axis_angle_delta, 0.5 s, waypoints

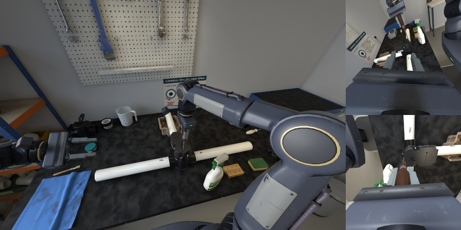R 432 -162 331, 3 0 -100, 100 1 3, 27. L 404 210 375, 14 -94 -30, -88 3 -48, 42. Base. Camera 56 -19 744, 78 -18 -60, -23 -97 0

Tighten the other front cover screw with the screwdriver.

right position: 0.1 -0.6 0.2; rotation: -0.02 0.01 1.00 63.3; gripper: 0.0
left position: 0.0 0.0 -0.1; rotation: 0.06 0.28 0.96 0.1
base: 0.0 0.0 0.0
